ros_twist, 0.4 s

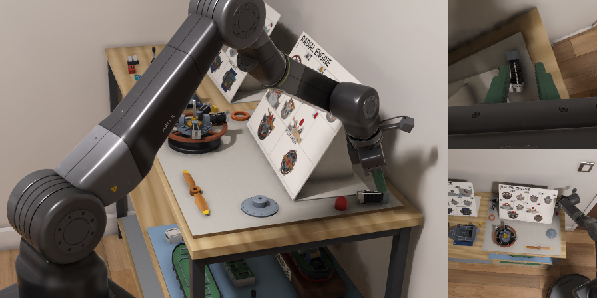R 786 -129 84, 42 -9 -90, -69 -68 -26, 33. Base. Camera -433 -855 836, 64 63 -44, 71 -71 1

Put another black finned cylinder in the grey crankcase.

twist: {linear: {x: 0.007, y: 0.012, z: -0.008}, angular: {x: 0.00, y: 0.00, z: 0.02}}
gripper: {position: 0.033}
cmd_vel: {linear: {x: 0.000, y: 0.000}, angular: {z: 0.000}}
